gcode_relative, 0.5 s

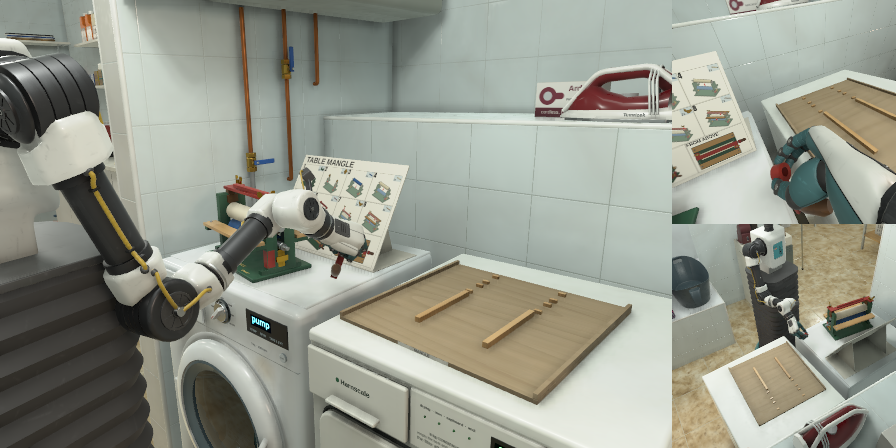R 581 -261 961, 54 45 -71, 60 -80 -5, 16, tips 15 31 124, 24 61 125, 6 63 125, -10 43 56, -22 42 51. Base. Camera -321 -832 1306, 81 53 -26, 54 -84 -2

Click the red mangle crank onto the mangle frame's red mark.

G91 G1 X-1.9 Y43.9 Z0.5 A3.2 B-14.4 C12.9 S1.1
